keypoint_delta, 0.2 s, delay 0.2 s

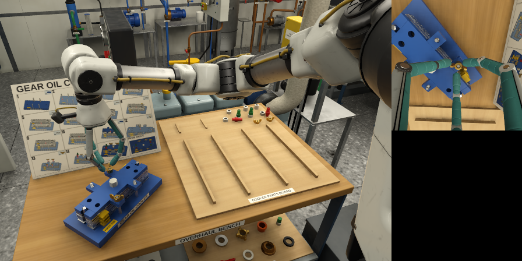R -252 519 595, 1 100 0, 16 0 99, 23, tips 0 -18 200, 16 10 199, -15 8 199. Base. Camera 1483, 0 56 83, 100 -1 0

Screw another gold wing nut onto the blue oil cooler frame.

R503499503542500512457500489t500500500i500500500m500500500 B500500500
